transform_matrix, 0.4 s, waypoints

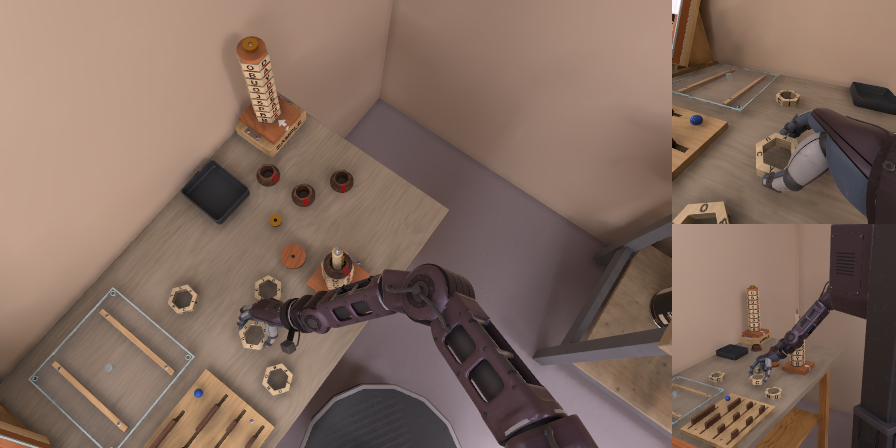R 448 146 34, -28 51 -82, 87 49 0, 53, tips 13 8 104, 20 74 105, 5 74 105, -8 34 52, -17 33 48. Base. Camera 288 24 1083, 29 -12 -95, -38 -92 0
matrix: -0.397 0.874 -0.280 0.448 0.713 0.486 0.505 0.146 0.577 0.001 -0.816 0.034; gripper: 0.053; thumb: 0.013 0.008 0.104; index: 0.020 0.074 0.105; middle: 0.005 0.074 0.105; ring: -0.008 0.034 0.052; little: -0.017 0.033 0.048
base: 0.000 0.000 0.000

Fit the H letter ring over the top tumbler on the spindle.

matrix: -0.492 0.799 -0.345 0.483 0.653 0.601 0.461 0.176 0.576 0.002 -0.818 0.120; gripper: 0.039; thumb: 0.013 0.025 0.103; index: 0.019 0.065 0.105; middle: 0.005 0.065 0.104; ring: -0.008 0.034 0.050; little: -0.017 0.033 0.045
